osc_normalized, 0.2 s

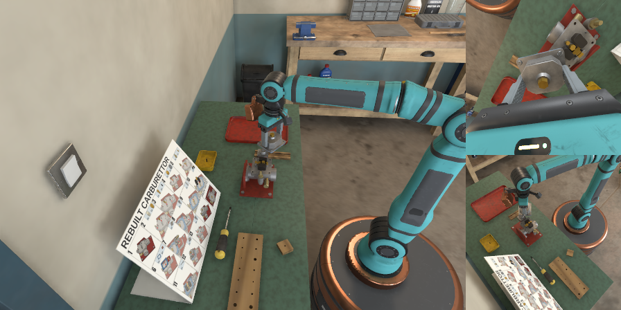R 582 -1 172, 0 -1 -100, 40 92 -1, 70. Camera 338 846 871, 33 -67 -66, -91 -41 -4

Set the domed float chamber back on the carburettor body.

[0.043, 0.254, 0.009, 0.000, 0.005, 0.584, -0.20]
